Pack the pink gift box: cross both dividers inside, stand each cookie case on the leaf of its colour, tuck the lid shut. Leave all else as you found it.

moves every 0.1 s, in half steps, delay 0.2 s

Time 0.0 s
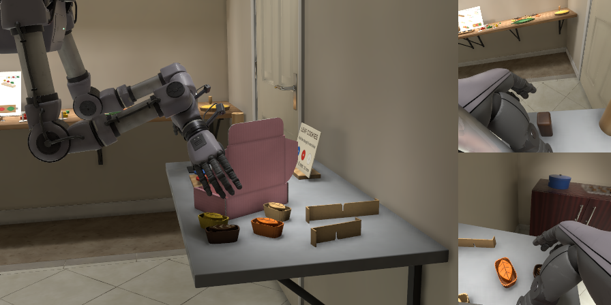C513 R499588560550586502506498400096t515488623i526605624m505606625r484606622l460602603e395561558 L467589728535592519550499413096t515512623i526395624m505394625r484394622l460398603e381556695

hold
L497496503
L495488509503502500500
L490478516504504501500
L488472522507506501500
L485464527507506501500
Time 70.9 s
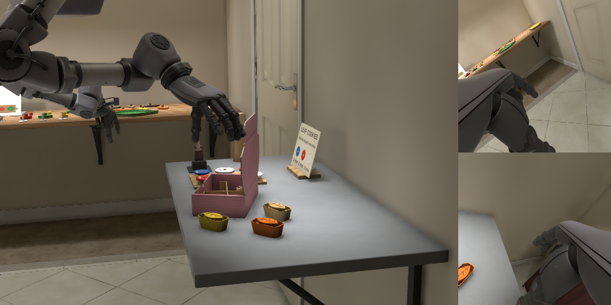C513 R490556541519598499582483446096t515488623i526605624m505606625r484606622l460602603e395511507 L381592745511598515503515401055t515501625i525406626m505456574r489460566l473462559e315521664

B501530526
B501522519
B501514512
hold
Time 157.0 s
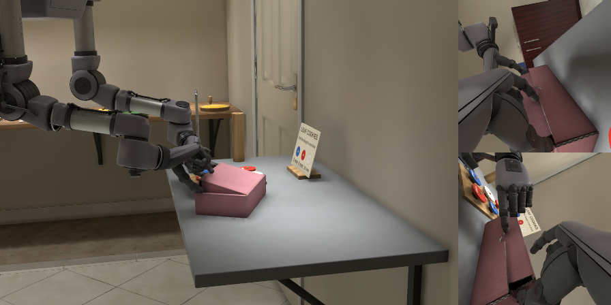C513 R481597597565575513542450576041t515509624i524585626m505544574r489540566l473538559e369539582 L485601632582544463538507592041t515492625i524415626m505457574r489460566l473463560e386540679

R496514507486496498500
R493512504486494489500 Li500499500
R492514503483492483500
R493514502481490482500t502493499
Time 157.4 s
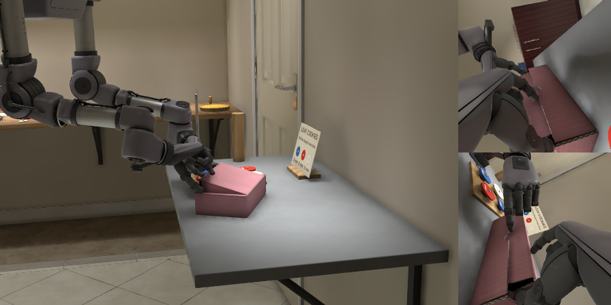C513 R482597598563577507541459582042t517507624i524586626m505544574r489540566l473538559e369538586 L485601633582544463538507592042t515492625i524415626m505457574r489460566l473463560e386540679

R494514500483488481500t501493499
R496512499481488479500
R497506500481488479500t499500500i500499499
R496506502481490479500t497504501
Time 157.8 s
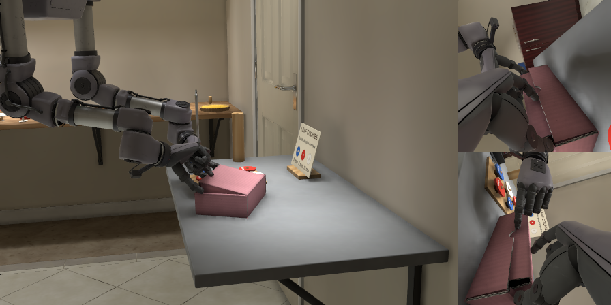C513 R481598598573569501531466589048t518502624i524587626m505544574r489540566l473538559e368538586 L485601633582544463538507592042t515492625i524415626m505457574r489460566l473463560e386540679

R496506499484492485500t497505501 Lt500500499
Ri500498500
Rt499503500i500497500
Ri499496501
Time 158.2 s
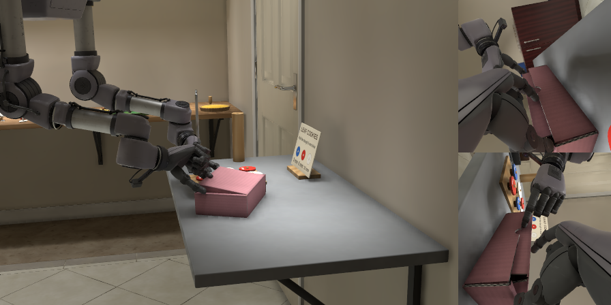C513 R482598598580559498522473594045t516505624i524588625m505544574r489540566l473538559e367538585 L485601633582544463538507592042t515493624i524415626m505457574r489460566l473463560e386540679

hold
R497506500494494497500i500495501
R497508500487488490500 L494508500504498504500
R497510500480484486500i500495500 L492502503504496504500
R496512499478484488500 L487494507504496501500t500500501
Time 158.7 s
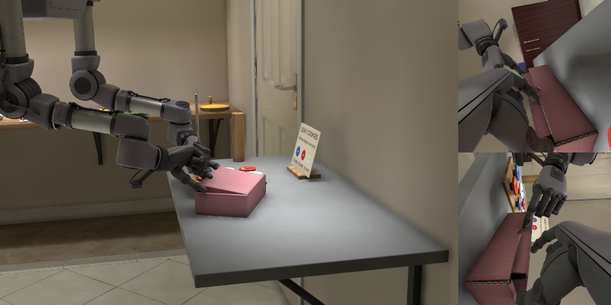C513 R482598598582558499519475595043t515508624i524587626m505544574r489540566l473538559e368538584 L485601633582544463538507592042t515493624i524414626m505457574r489460566l473463560e386540679

R499512499480482489500 L483476520
R504510498481482488500 L480452533i500501500
R506508500483484489500 L477438542
R501508501487490493500 L473438543
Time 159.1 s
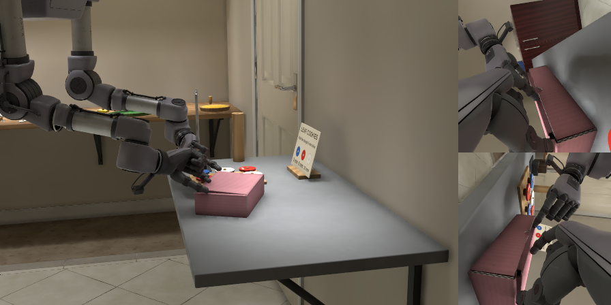C513 R482600598586550502505488599041t515508624i524584626m505544574r489540566l473538559e370539582 L483598636582546466536506593043t515493625i524413626m505457574r489460566l473463560e380539681

R501506501490494496500i500499500 L474438542500500500500
R500504500491496497500 L477446536
R500504500494498497500i500501500 L484460526
R500502500496500499500
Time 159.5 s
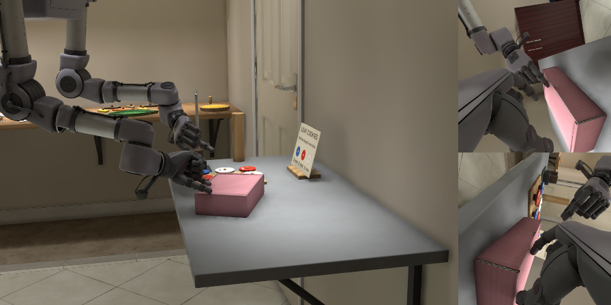C513 R482601598589546504498496600040t515508624i524583626m505544574r489540566l473538559e371539582 L477585645582547466536505593042t515493625i524414626m505457574r489460566l473463560e371537690

L499496501
Ri500502500
R500502500i500502500
R493492496i500502500
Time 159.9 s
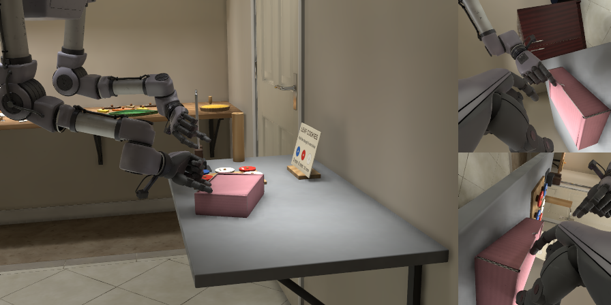C513 R482601598589545503497498600041t515508624i524583626m505544574r489540566l473538559e371539582 L476581647582547466536505593042t515493625i524414626m505457574r489460566l473463560e369537692

R480474492500500497500i500503500
R466452484498500493500i500501500
R453438477496500490500
R446428473497500489500
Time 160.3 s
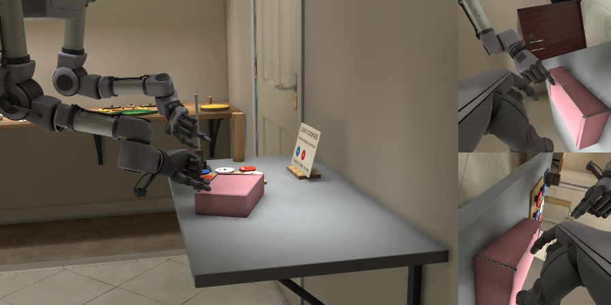C513 R480597597590544503497498600042t515508624i524586626m505544574r489540566l473538559e365538582 L476581647582546466536505593042t515493625i524414626m505457574r489460566l473463560e369537692

R443422473497500489500
R454438478498500490500
R480470489
hold
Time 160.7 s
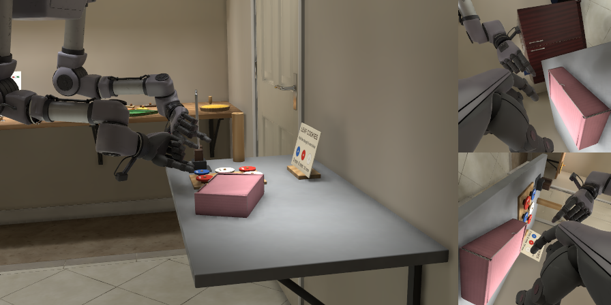C513 R469582591592538502497501600042t515508624i524586626m505544574r489540566l473538559e350535581 L476581647582547466536505593042t515493625i524414626m505457574r489460566l473463560e369537692

hold
hold
hold
R500500500
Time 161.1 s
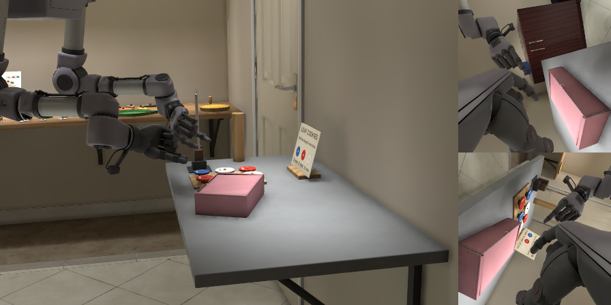C513 R467580591593536502497501600042t515508624i524586626m505544574r489540566l473538559e349535580 L476581647582546466536505593042t515493625i524414626m505457574r489460566l473463560e369537692

hold
hold
hold
hold
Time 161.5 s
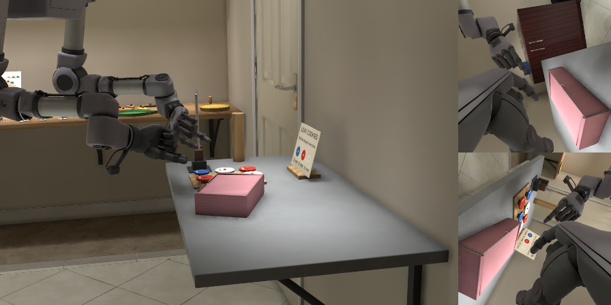C513 R467580591593536502497501600042t515508624i524586626m505544574r489540566l473538559e349535580 L476581647582546466536505593042t515493625i524414626m505457574r489460566l473463560e369537692

hold
hold
hold
hold
